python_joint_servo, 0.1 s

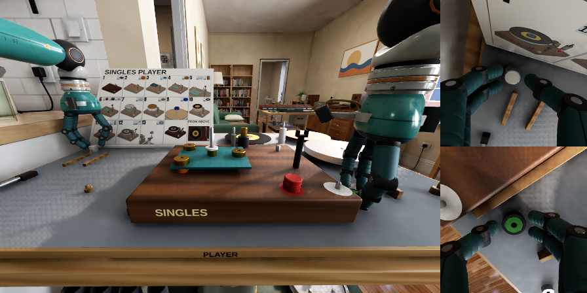R joints 84 79 -63 129 -94 84 -80, 396 -227 34, 0 1 -100, 87 -49 -1, 37, tips 0 -27 145, 12 26 147, -12 27 147. L joints 95 64 -69 55 -88 86 -63, 632 398 42, 0 -1 -100, 25 -97 1, 27, tips 0 22 145, 12 -21 146, -12 -22 146. Torso joints 406. Base. Head 0 19. Camera 192 0 177, 95 0 -32, 0 -100 0
right.servo_j([1.469, 1.375, -1.105, 2.250, -1.640, 1.461, -1.397])
right.gripper.move(0.037)
right.move_thumb(0.000, -0.027, 0.145)
right.move_index(0.012, 0.026, 0.147)
right.move_middle(-0.012, 0.027, 0.147)
left.servo_j([1.661, 1.119, -1.209, 0.960, -1.539, 1.498, -1.106])
left.gripper.move(0.027)
left.move_thumb(0.000, 0.022, 0.145)
left.move_index(0.012, -0.021, 0.146)
left.move_middle(-0.012, -0.022, 0.146)
torso.move(0.406)
base.move(0.000, 0.000, 0.000)
head.move(-0.001, 0.329)

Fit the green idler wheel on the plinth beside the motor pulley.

right.servo_j([1.459, 1.370, -1.111, 2.248, -1.654, 1.454, -1.397])
right.move_thumb(0.000, -0.028, 0.145)
left.servo_j([1.652, 1.114, -1.210, 0.956, -1.541, 1.487, -1.107])
left.gripper.move(0.026)
left.move_middle(-0.012, -0.021, 0.146)
